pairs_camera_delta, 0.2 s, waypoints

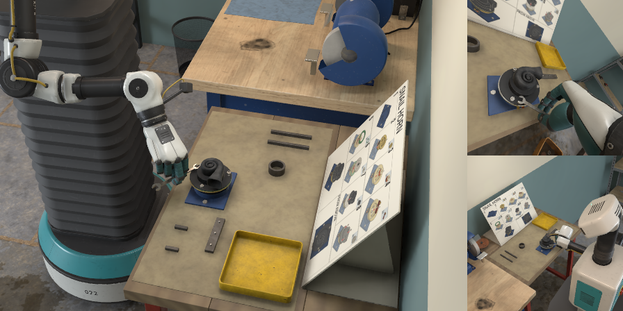R -134 48 1411, 1 77 64, 54 54 -65, 3, tips 15 36 124, 23 53 126, 6 55 126, -10 43 56, -22 42 51. Base. Camera 1010, 0 -76 -65

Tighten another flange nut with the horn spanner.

position x=+2 y=-1 z=+0 rotation rx=+0.2 ry=-0.4 rz=-0.8 grip=-3 thumb thumb_x=+2 thumb_y=+11 thumb_z=-4 index index_x=-1 index_y=-6 index_z=-2 middle middle_x=+0 middle_y=-4 middle_z=-2 ring ring_x=+0 ring_y=+0 ring_z=+0 little little_x=+1 little_y=-1 little_z=+0 | base forward=+0 left=+0 turn_left=+0.0
